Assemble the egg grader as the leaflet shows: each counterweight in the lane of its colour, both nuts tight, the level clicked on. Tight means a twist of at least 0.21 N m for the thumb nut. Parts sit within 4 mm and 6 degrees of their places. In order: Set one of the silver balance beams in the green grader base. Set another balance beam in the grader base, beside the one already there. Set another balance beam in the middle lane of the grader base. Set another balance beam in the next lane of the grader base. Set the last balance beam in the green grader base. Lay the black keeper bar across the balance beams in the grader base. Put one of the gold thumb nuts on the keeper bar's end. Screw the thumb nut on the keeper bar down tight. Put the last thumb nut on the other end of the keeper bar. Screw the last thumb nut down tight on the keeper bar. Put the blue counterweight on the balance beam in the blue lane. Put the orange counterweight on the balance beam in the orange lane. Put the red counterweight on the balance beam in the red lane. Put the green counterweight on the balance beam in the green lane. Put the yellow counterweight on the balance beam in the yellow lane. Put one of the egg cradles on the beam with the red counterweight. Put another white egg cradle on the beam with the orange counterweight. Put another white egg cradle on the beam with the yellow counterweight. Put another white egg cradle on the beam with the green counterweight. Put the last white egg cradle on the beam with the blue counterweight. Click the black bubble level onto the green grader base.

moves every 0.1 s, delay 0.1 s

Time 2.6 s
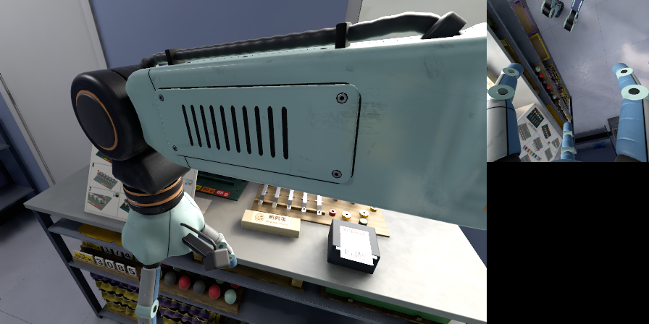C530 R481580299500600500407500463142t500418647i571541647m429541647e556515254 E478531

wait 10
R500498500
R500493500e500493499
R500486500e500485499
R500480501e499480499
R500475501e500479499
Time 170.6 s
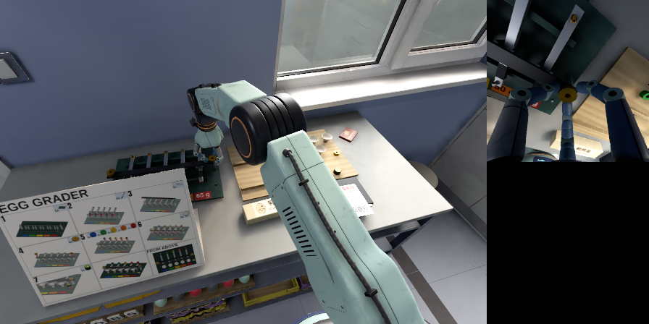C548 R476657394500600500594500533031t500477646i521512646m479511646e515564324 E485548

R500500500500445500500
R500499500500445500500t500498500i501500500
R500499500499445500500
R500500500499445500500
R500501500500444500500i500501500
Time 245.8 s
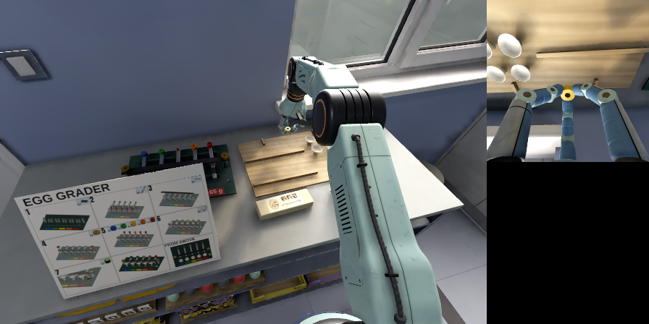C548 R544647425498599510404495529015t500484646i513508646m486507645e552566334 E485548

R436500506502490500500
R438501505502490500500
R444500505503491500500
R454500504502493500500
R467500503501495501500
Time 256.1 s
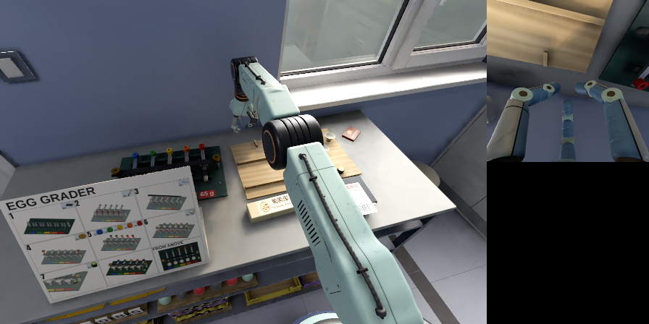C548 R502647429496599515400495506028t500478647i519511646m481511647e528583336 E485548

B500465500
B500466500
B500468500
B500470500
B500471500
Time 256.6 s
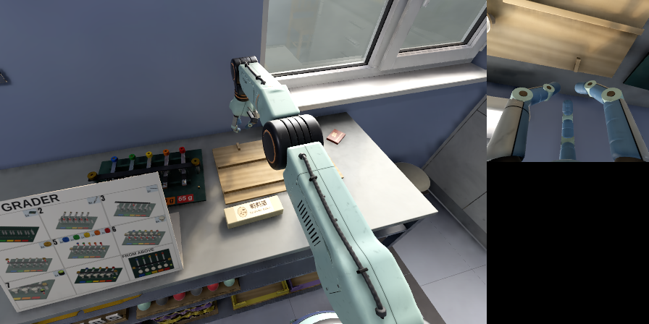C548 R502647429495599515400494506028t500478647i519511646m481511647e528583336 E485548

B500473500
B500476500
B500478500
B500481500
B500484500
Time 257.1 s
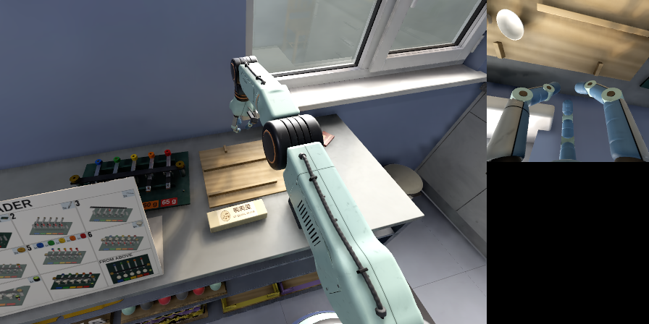C548 R502647429495599515400494506028t500478647i519511646m481511647e529583336 E485548

B500486500
B500489500
B500492500
B500495500
hold
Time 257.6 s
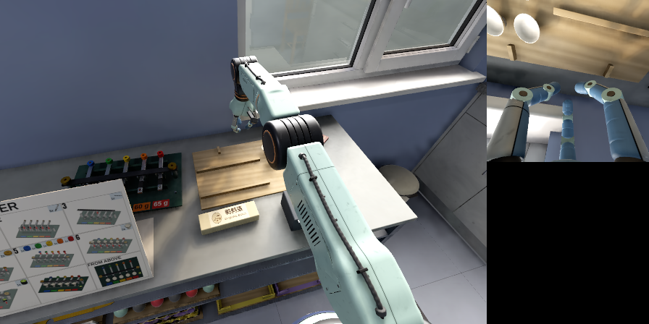C548 R502647429495599515400494506028t500478647i519511646m481511647e530583336 E485548

hold
hold
R509502500499500500500t500489500i509506501m491505500
R520504499
R532507499498501499500i508505500
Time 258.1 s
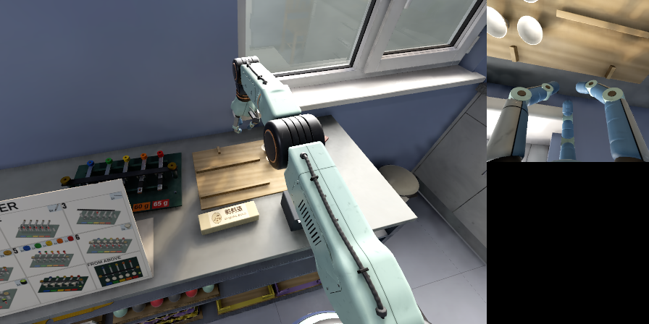C548 R505648429496599514400495506037t500473647i523513647m477513647e531583336 E485548

R541509498496501499500t500497500
R551512498495501499500
R559513498495501499500
R563514497495501498500
R560514497495501498500
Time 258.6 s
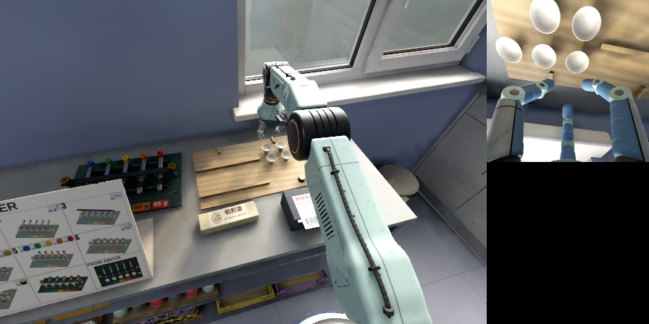C548 R531653428497600507400497509049t500467647i528517646m472516647e543579338 E485548

R554513497496501499500
R545510498497501499500
R533508498497501499500
R521505499498501499500
R511503500
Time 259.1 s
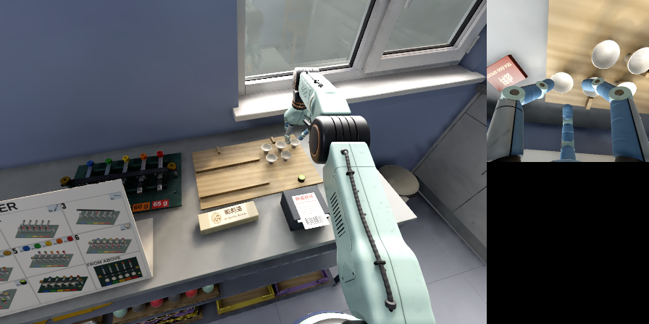C548 R555659426499600500401499510049t500467647i528517646m472516647e555585340 E485548

hold
hold
hold
R500505499
R500512498500500499500
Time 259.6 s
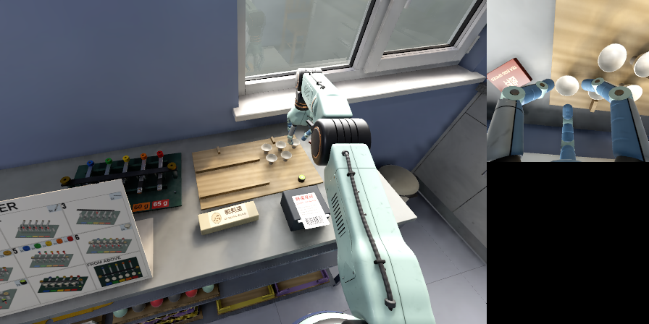C548 R557660426500600500401500511049t500467647i528517646m472516647e557587340 E485548

R500516499
R500517500
R501516500
R500513500t500507500i495497500m506497500
R500507500t500513500i490494500m511494500
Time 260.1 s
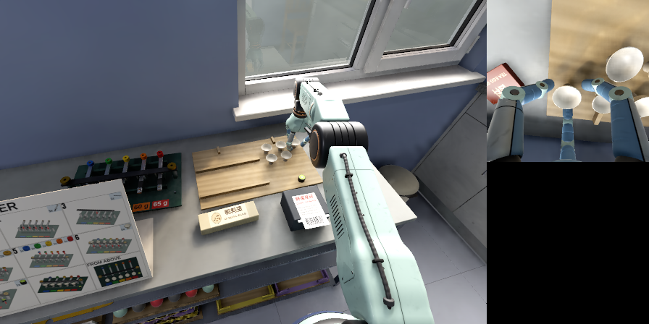C548 R557668426501600500401501511049t500467647i528517646m472516647e557589340 E485548

R500503500t500513500i490494500m511494500
R500501500t500513500i490494500m511494500
R500501500t500506500m505497500
R500502500t500505500m505497500
Rt500502499i499499499m502499499
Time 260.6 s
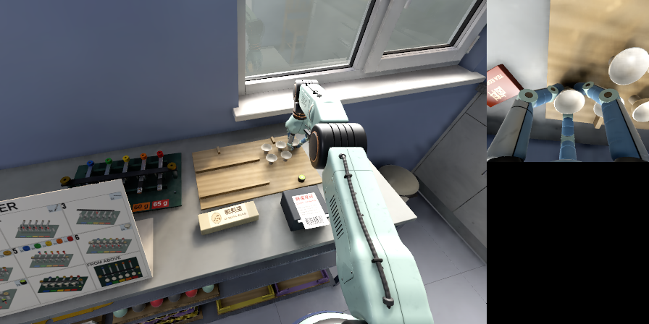C548 R557670426501600500401501511018t500484647i516509647m485509647e557590341 E485548

R500501500t500505498i496497498m506497497
R500501500t500508496i492495496m509495495
R500502500i491495496m510494495
Rt500508496
Rt500507497i494497497m508494496
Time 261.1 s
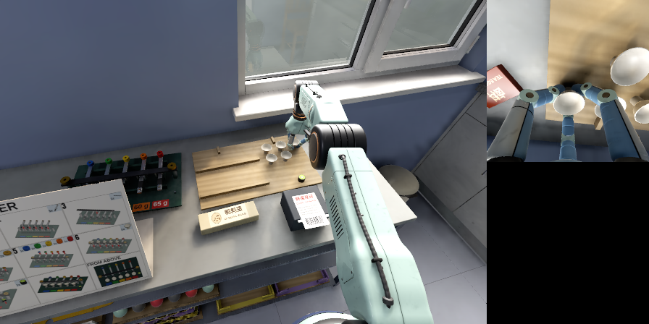C548 R557670426501600500401501511013t500486646i513507646m487508646e557591341 E485548

Ri493496497m509493496
Rt500508497i492495496m510493495
Rt500508496
Rt500509496m510493494
hold
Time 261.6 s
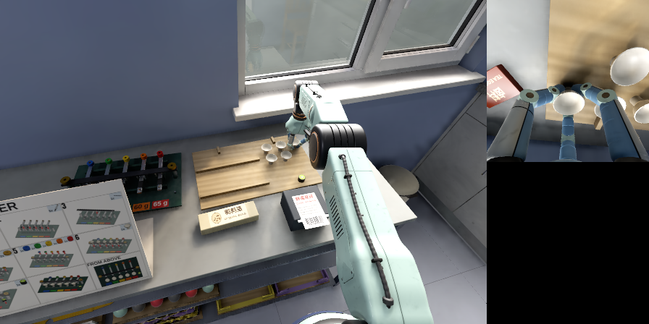C548 R557670426501600500401501511013t500486646i513507646m487508646e557591341 E485548

R500500500
R500492500
R500482500t500507497i494497497m508493496
R500469500t500506498i495498498m506494497
R497461499500499500500
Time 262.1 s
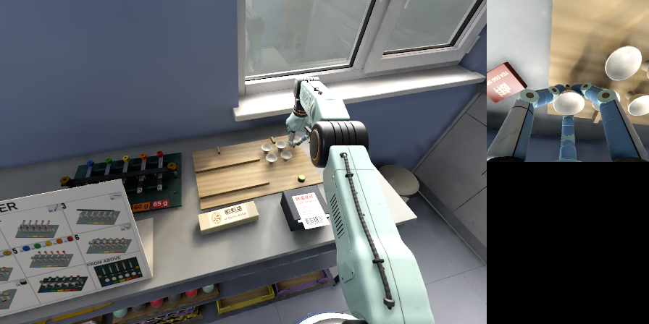C548 R557665426501600500401501511013t500486646i513508646m487508646e557589340 E485548

R486457494499496500500t500506497i496497498m507494496
R472459487499491500500
R457474481499486500500
R446491476499483501500t500505498i497497498m506494496
R442499474498482501500i496497498m507494496
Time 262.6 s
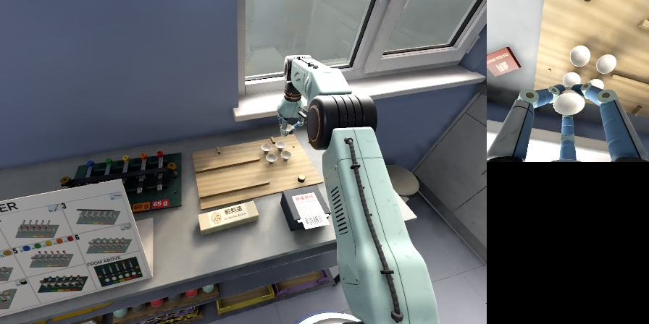C548 R543647420501600500400500495013t500486646i513508646m487507647e551570336 E485548

R441499474498482501500t500506497i495496497
R442500474499482501500
R442500474499481501500
R442500474499481501500i496497498
R441500474499482501500
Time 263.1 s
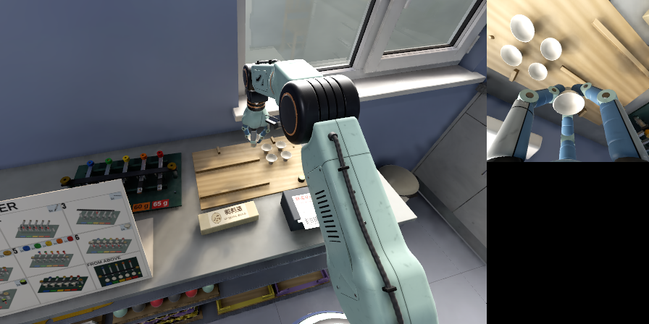C548 R511647405500600498408499461013t500486646i513508645m487507646e535557328 E485548

R441500474498482501500
R441499474499481501500
R442500474499481502500
R442500474499482502500
R441501474499482502500
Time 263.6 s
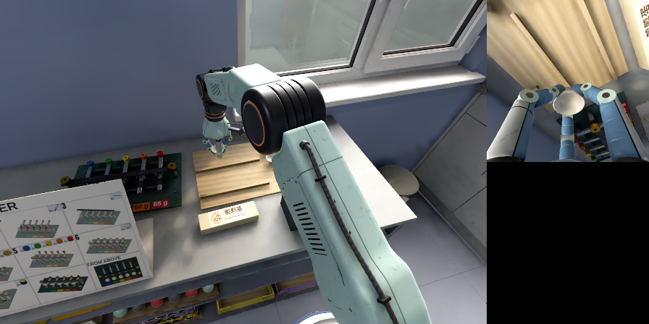C548 R480647391499600496427497432013t500486646i513508646m487507646e520555322 E485548

R442500474499482502500
R443500474499482502500
R442500474499482502500
R443501475499482502500
R446502476499483502500
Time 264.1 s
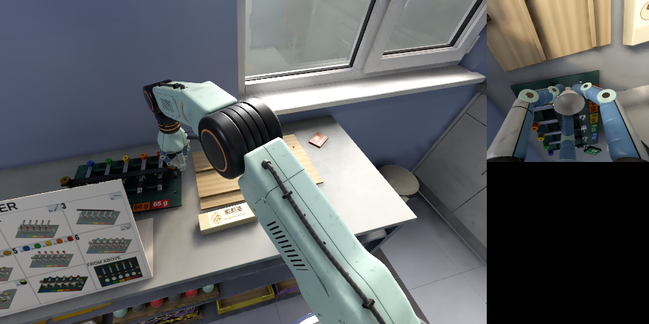C548 R448647376498600494455494411013t500486646i513508646m487507646e504562316 E485548

R457511481499486501500t500507497i494496497m508493495
R469520486500490501500t500508496i493495496m509492494
R484522493500495501500m510492494
R494518498t500507497i495496497m508493495
R500510501t500506497i497497498m507494496
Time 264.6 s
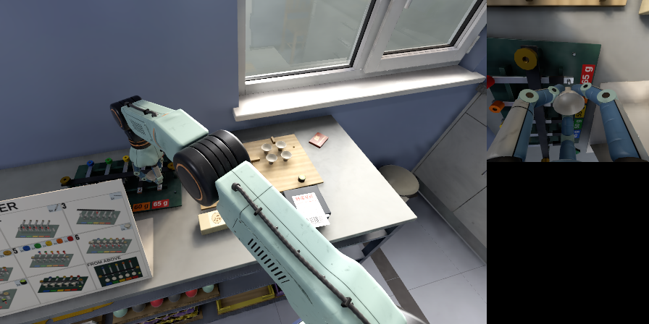C548 R430654368499600493473493404013t500486646i513507645m487507646e493575313 E485548

R501503501
hold
R500500500
hold
R501502499
R501504499
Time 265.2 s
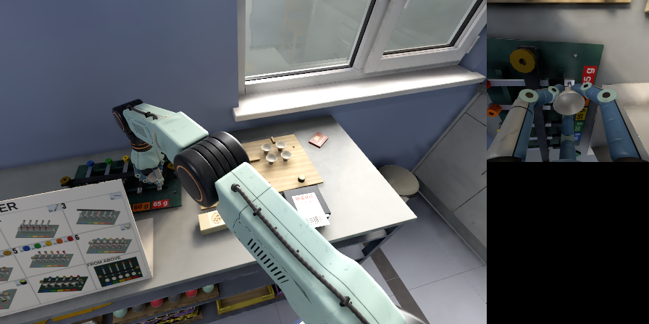C548 R430656368498600493473493404013t500486646i513507645m487507646e493577313 E485548

R502505499
R502506498
R501505498
R501506499
R500506499
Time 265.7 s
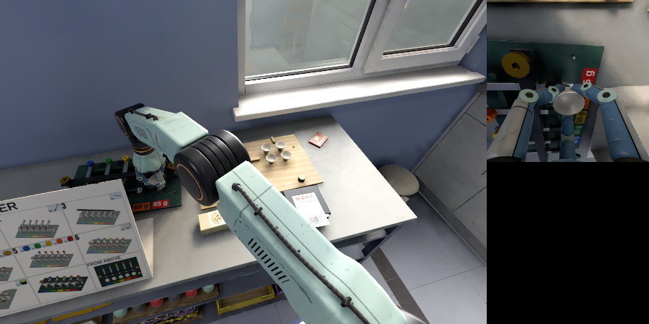C548 R431659367498600493473493404013t500486646i513507645m487507646e493576313 E485548

R500506500
R499506500
R499505500
hold
hold
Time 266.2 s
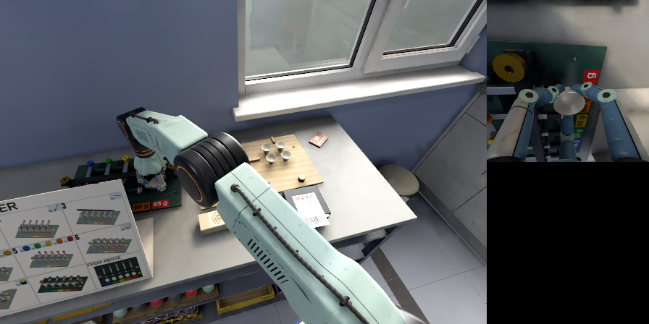C548 R431662367498600493473493404013t500486646i513507645m487507646e492577313 E485548

Rm506495497
R500499500t500503499i499499499m503498498
Rt500499500i501500500m499500500
R500499500t500497500i502501500m498501500
R500499500t500495500i504502500m496502500
R500497500t500485500i512507500m488506499
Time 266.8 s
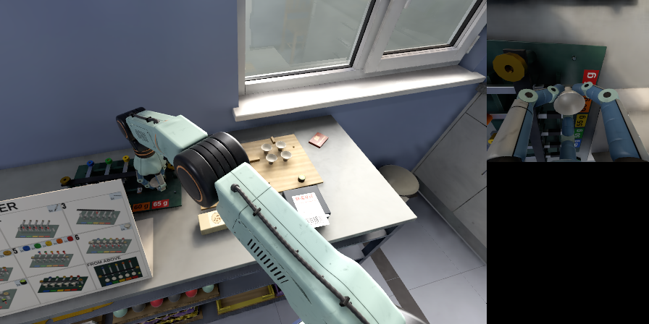C548 R431662367498600493473493404016t500485646i515508646m486508647e492577313 E485548

R500490500t500483500i512507501m486508500
R500481501t500488500m489506500
R505470503500503500500i505503501
R513465507500507499500
R532474516500515499500
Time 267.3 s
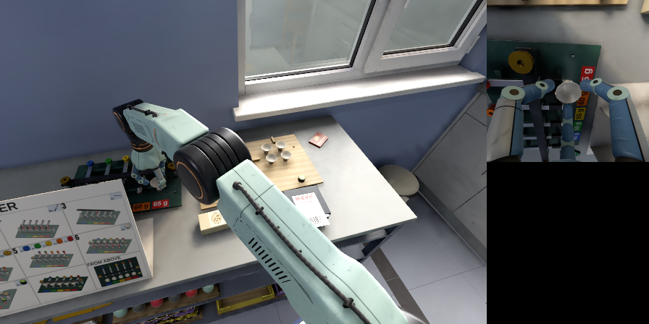C548 R432654368498600493471493405047t500468646i527515646m472516646e494573312 E485548

R549490525500524498500
R558498530500528498500
R559500531501529497500
R559499531501529497500
R558499530501528498500
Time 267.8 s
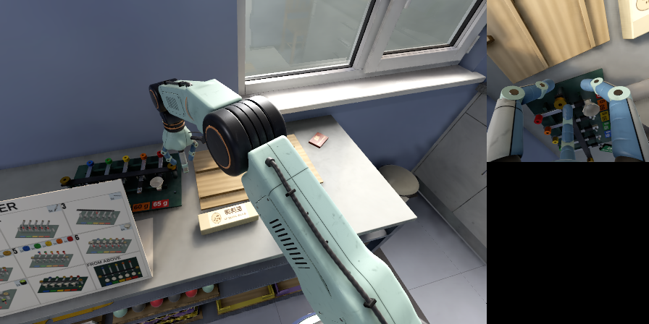C548 R457647381498600495434495425048t500468646i528516647m472516646e507560317 E485548

R559500530501529498500
R559500530501529498500
R560500531501529498500
R558500530501528498500
R558500530501529498500
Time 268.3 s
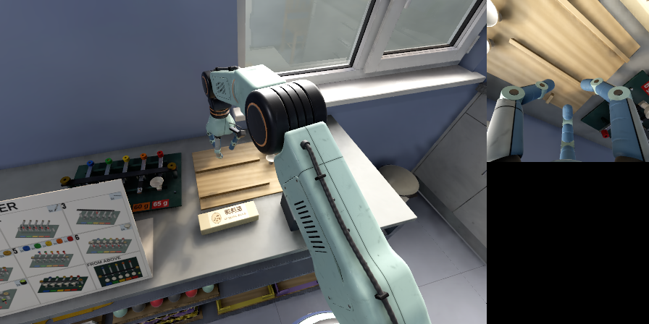C548 R489647398499600497404498471048t500468646i528516647m472516646e523558324 E485548

R558500530502529498500
R559502530502529499500
R555505528501527499500
R543517522501520499500
R528528515501513499500
